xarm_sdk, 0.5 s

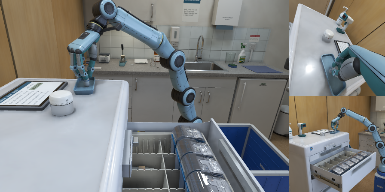R 806 399 1285, 0 0 -100, 63 77 0, 5, tips 18 44 148, 29 67 149, 7 67 149, -12 51 67, -26 50 61. Camera 617 1155 1515, -5 -92 -39, -100 4 3
arm.set_servo_cartesian([806.1, 398.9, 1285.2, -180.0, -0.1, 140.7])
arm.set_gripper_position(38)
arm.move_thumb(18.2, 44.1, 148.0)
arm.move_index(28.9, 67.0, 149.0)
arm.move_middle(6.7, 66.9, 148.8)
arm.move_ring(-12.4, 51.3, 66.6)
arm.move_little(-26.2, 49.6, 60.5)

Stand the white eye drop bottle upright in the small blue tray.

arm.set_servo_cartesian([807.0, 398.5, 1285.2, -179.9, -0.1, 139.3])
arm.set_gripper_position(53)
arm.move_thumb(18.2, 43.0, 148.0)
arm.move_index(28.9, 68.0, 149.0)
arm.move_middle(6.7, 68.0, 148.9)
arm.move_ring(-12.6, 51.7, 66.3)
arm.move_little(-25.5, 49.2, 60.8)
